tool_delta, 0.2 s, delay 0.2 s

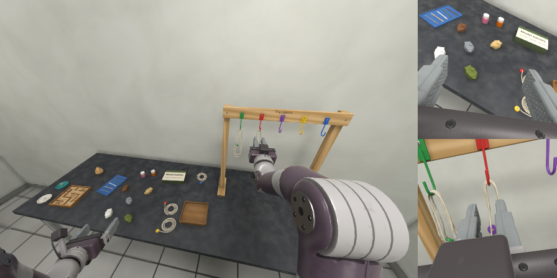R 226 331 535, 16 -11 98, 99 0 -17, 22. L -408 556 283, -17 40 90, 98 -7 21, 94. Base. Head -10 31. Camera 807, 0 51 86, 100 0 0

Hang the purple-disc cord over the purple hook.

R497495548500512500500 L500500502500500500500 B500500500
